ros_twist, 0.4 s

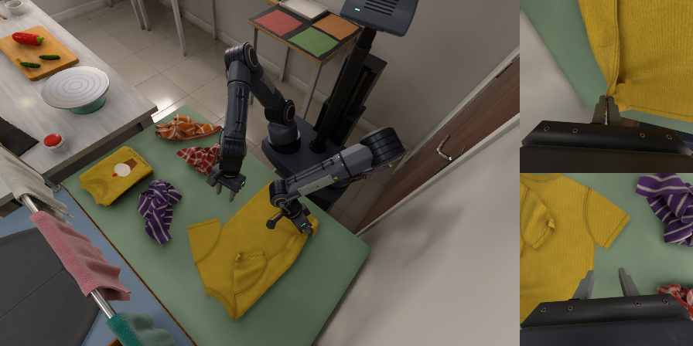R 516 -92 924, 26 4 -97, 17 -98 0, 44. L 400 207 880, -17 57 -81, -42 -78 -46, 4. Base. Camera 770 219 1747, -43 -29 -86, -65 75 7

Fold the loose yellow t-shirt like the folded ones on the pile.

right_twist: {linear: {x: 0.000, y: 0.000, z: 0.000}, angular: {x: 0.00, y: 0.00, z: 0.00}}
right_gripper: {position: 0.044}
left_twist: {linear: {x: 0.002, y: -0.015, z: -0.006}, angular: {x: -0.02, y: -0.13, z: 0.07}}
left_gripper: {position: 0.003}
cmd_vel: {linear: {x: 0.000, y: 0.000}, angular: {z: 0.000}}
